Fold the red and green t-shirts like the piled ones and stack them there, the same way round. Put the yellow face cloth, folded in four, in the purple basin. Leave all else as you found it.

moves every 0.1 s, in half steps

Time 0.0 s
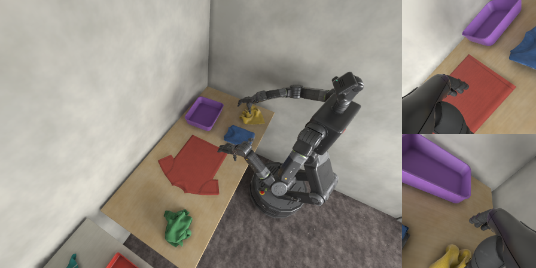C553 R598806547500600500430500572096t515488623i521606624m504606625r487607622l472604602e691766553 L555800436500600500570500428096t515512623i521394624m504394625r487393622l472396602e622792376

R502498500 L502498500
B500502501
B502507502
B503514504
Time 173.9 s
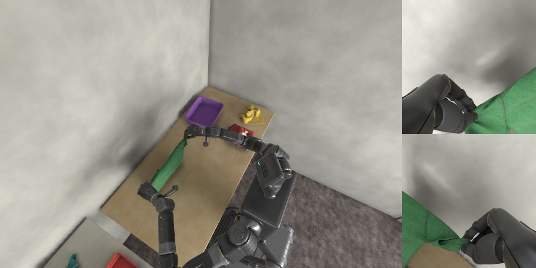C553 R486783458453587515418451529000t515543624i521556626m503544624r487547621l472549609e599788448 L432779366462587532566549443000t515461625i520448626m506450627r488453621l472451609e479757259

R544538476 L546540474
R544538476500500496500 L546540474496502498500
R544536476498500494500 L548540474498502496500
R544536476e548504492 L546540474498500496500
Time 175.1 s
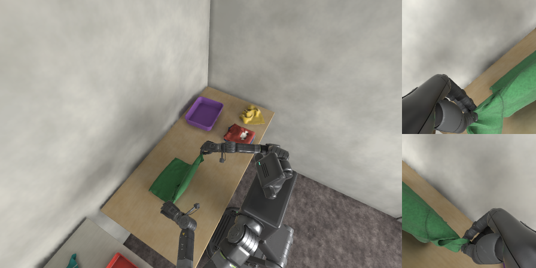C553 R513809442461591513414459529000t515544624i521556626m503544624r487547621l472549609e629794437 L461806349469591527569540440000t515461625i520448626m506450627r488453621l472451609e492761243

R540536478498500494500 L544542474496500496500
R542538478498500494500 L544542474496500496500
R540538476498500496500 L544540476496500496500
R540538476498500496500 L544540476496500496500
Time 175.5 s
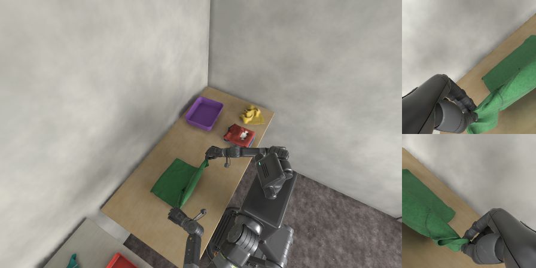C553 R522817437464593511412463530000t515544624i521556626m503544624r487547621l472549609e638794432 L471816343472593524570537439000t515461625i520448626m506450627r488453621l472451609e496763239

R542538476498500494500 L546542474496500496500
R542538476 L544542474
R540538478500500496500 L544540476498500496500
R540538478498500494500 L544540476496500496500
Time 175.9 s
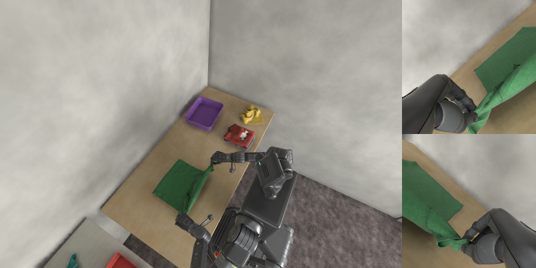C553 R531825431467594511411466530000t515544624i521556626m503544624r487547621l472549609e647793425 L481825337474594522571534439000t515461625i520448626m506450627r488453621l472451609e500764236

R540536476498500494500 L544540476496500496500
R538536478 L540538476496500496500
R524522486500500498500 L524524486
L508508496
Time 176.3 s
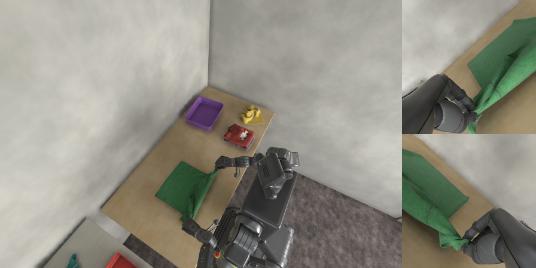C553 R539832426470595510410468530000t515544624i521556626m503544624r487547621l472549609e654791419 L489832332476595520572531438000t515461625i520448626m506450627r488453621l472451609e504766234

hold
hold
hold
R500500502
L498500502
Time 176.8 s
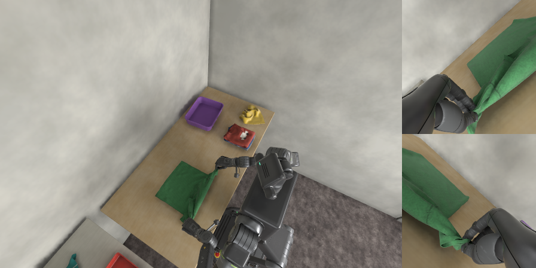C553 R539832427470595510410468530000t515544624i521556626m503544624r487547621l472549609e654791419 L489832332476595520572531438000t515461625i520448626m506450627r488453621l472451609e504766234

L496500504
hold
hold
hold
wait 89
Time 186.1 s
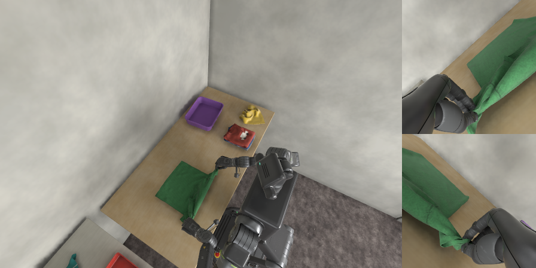C553 R539832427470595510410468530000t515544624i521556626m503544624r487547621l472549609e654791419 L489832332476595520572531438000t515461625i520448626m506450627r488453621l472451609e504766234

R502500500t504530484m502494497r500501500
R504502500t502517491i499489495m501502499r499507501l499506501
R506502502t500494499i500505499m499517502r499520502l498517501
R506502502t499479500i500517500m500528503r499520500l500521500
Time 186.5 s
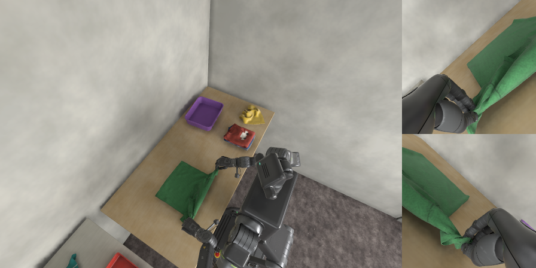C553 R540833426470595510410469531000t516543623i521559626m503552624r486559623l470559611e655791419 L489832332476595520572531438000t516461625i520448626m506450627r488453621l472451609e504766234

R506500502t499475501i500515499m500525502r501515500
R506500500t499479501i500513499m501517499r501508499
R506502500500500498500t500492500i500504499m501505498r501506499l501506499
R506502500t500499500m500501500
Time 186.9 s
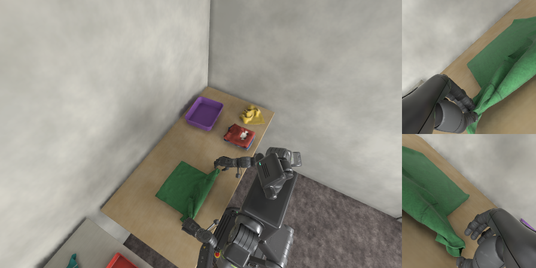C553 R542833426471595510410469531039t515520624i521573625m504574625r487571622l472573609e656790418 L489832332476595520572531438000t516461625i520448626m506450627r488453621l472451609e504766234

R506502502i500499500
R506502502m500499500r500501500
Rm500499500
hold
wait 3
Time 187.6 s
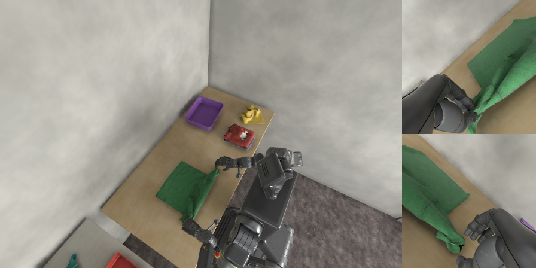C553 R543834426471595510410469530037t515521624i521573625m504572625r487573621l472575609e657789418 L489832332476595520572531438000t516461625i520448626m506450627r488453621l472451609e504766234

R496500502
hold
hold
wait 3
R500474510496500492500 L498500500498510496500
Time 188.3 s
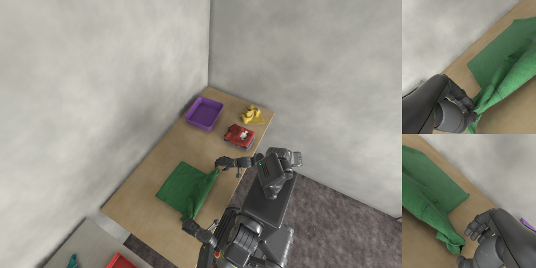C553 R543834426471595510410469531037t515521624i521573625m504572625r487573621l472575609e657789418 L489832332476595520572531438000t516461625i520448626m506450627r488453621l472451609e504766234

R500448518494500484500 L496500500496522494500
R492438516492498478500 L496498502494528494500
R482446508492500474500 L498498502494530494500
R466458494492502474500 L498498500494528494500
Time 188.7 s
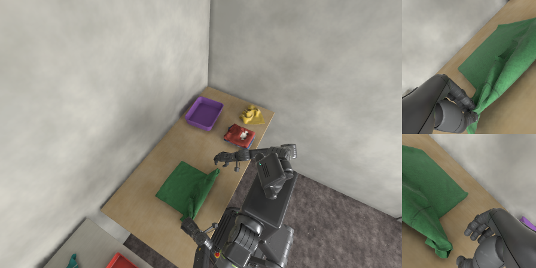C553 R542822429485599505406484532037t515521624i521573625m504572625r487573621l472575609e649786433 L489832333484597520560526424000t516461625i520448626m506450627r488453621l472451609e502760233

R450472482492502476500 L498498498494524496500
R440478474492500480500 L498498498496522496500
R440482474494500482500 L498498498496518496500
R442486472494502484500 L500498498496516498500
